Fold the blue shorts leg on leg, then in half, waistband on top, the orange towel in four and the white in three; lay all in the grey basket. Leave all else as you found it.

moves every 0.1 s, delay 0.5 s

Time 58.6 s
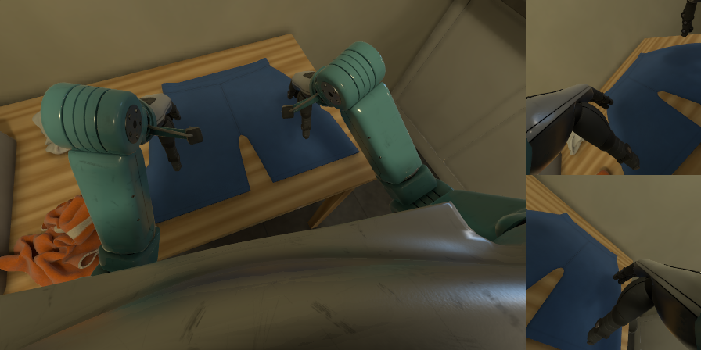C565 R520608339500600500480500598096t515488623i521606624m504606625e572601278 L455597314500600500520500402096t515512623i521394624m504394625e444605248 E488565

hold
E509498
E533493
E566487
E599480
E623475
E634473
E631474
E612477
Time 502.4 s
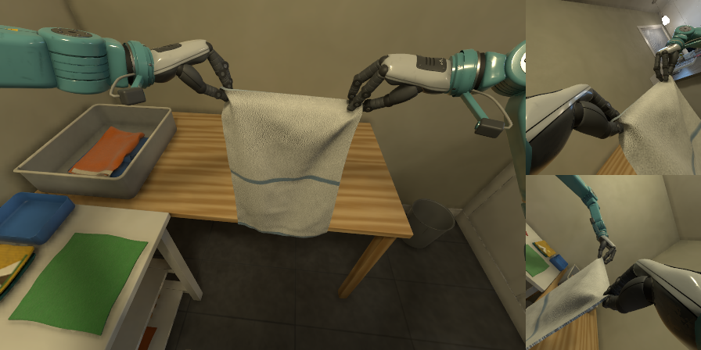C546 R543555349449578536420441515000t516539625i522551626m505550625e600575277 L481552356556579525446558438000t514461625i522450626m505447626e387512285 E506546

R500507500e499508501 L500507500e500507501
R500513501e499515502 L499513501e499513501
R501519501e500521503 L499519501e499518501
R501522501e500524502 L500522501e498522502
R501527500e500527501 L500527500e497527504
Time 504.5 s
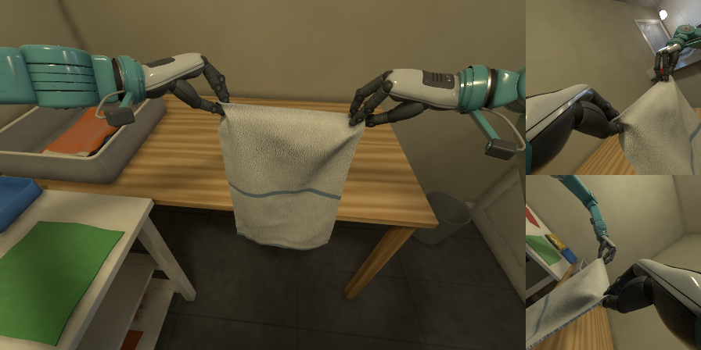C546 R542557339449578536420441516000t516539625i522551626m505550625e601579270 L480554347556579525446557438000t514461625i522450626m505447626e383514279 E506546

R500516499e505521504 L499516499e496522502
R500511499501500500500e504517506 L500511499501500500500e497518501
R501505499e503509504 L500505499e497512500
L500501499
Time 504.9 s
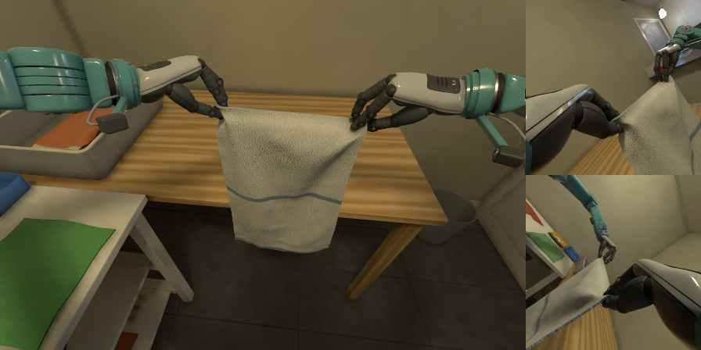C546 R541557336449578536420441516000t516539625i522551626m505550625e601580268 L480554343556579525446557438000t514461625i522450626m505447626e381515277 E506546

hold
R500501500
hold
hold
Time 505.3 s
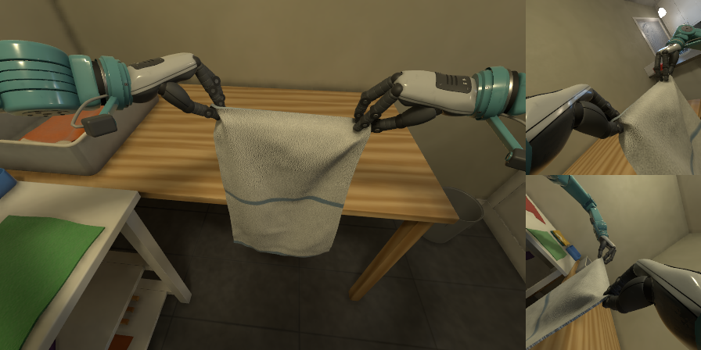C546 R541554332449578536420441515000t516539625i522551626m505550625e603580266 L479551339555579525446557438000t514461625i522450626m505447626e379516274 E506546

hold
hold
hold
hold
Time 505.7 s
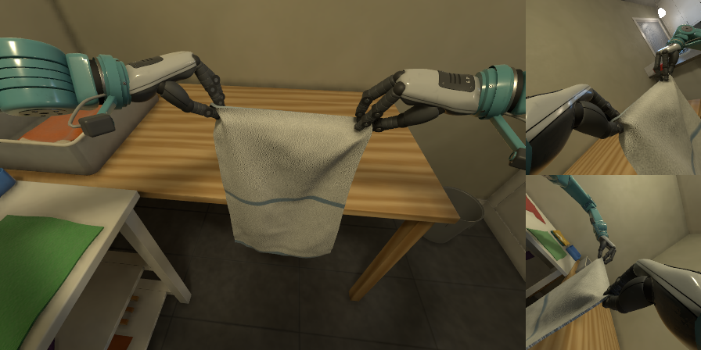C546 R541554331449578537420441515000t516539625i522551626m505550625e603580266 L479551338555579525446557438000t514461625i522450626m505447626e379517274 E506546

hold
hold
hold
hold
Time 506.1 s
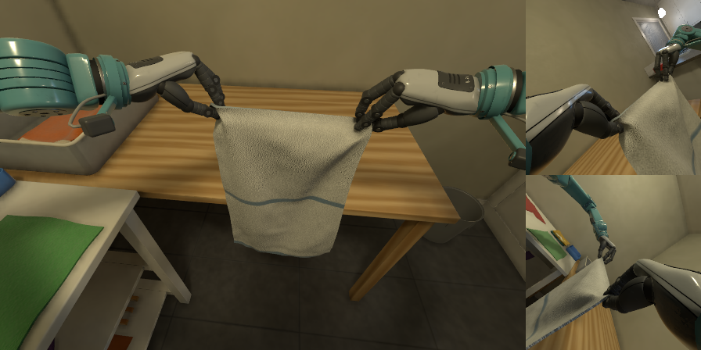C546 R541554331449578537420441515000t516539625i522551626m505550625e603580266 L479551338555579525446557438000t514461625i522450626m505447626e379517274 E506546

hold
hold
B502500500
B511500500
B524500500
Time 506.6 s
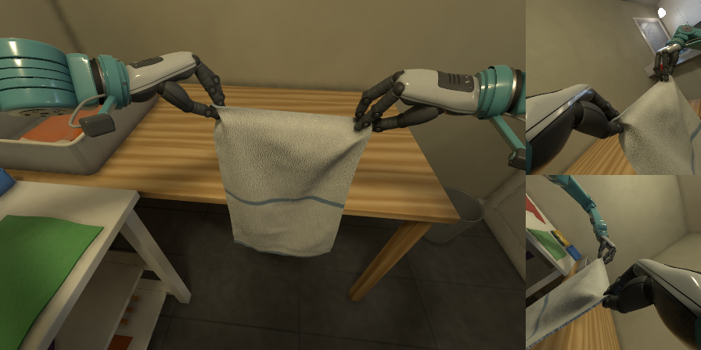C546 R541554331449578537420441515000t516539625i522551626m505550625e603580266 L479551338555579525446557438000t514461625i522450626m505447626e379517274 E506546

B538500500
B549500500
B556500499
B560500499
B560500500
B556500500
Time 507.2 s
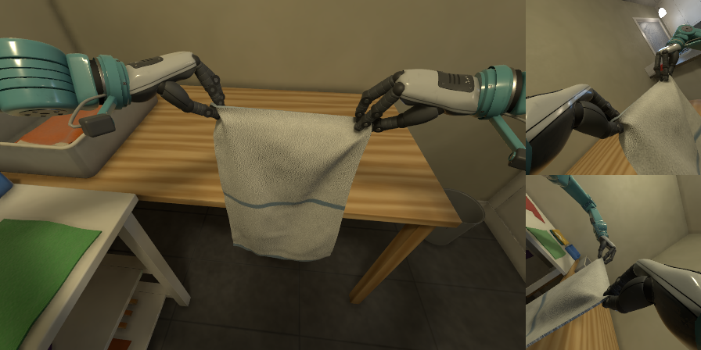C546 R541554332449578537420441515000t516539625i522551626m505550625e603580267 L479551339555579526446558438000t514461625i522450626m505447626e379517275 E506546

B549500499
B539500499
B527500500
B513500500
